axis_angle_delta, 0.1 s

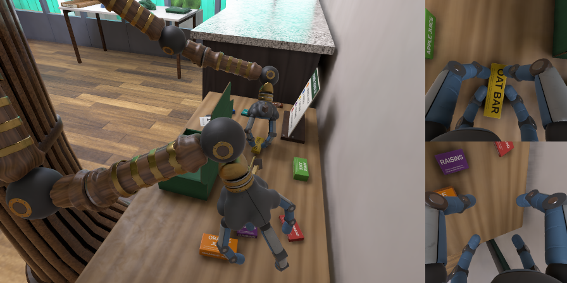R 686 -424 941, 37 -17 -91, 30 -91 29, 106, tips 0 -63 179, 63 0 179, 0 63 179, -63 0 179. L 790 89 830, -13 -51 -85, -83 -42 37, 46, tips 0 31 176, 27 0 175, 3 -34 177, -32 4 177. Base. Camera 538 -733 1465, 6 80 -60, 100 -4 3

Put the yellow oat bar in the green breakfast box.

right position: 0.0 0.0 0.0; gripper: 10.6; thumb: 0.0 0.0 0.0; index: 0.0 0.0 0.0; middle: 0.0 0.0 0.0; ring: 0.0 0.0 0.0
left position: 0.0 0.1 2.1; gripper: 3.1; thumb: 0.0 -0.1 0.0; middle: -0.3 0.6 -0.2; ring: 0.6 -0.4 -0.2
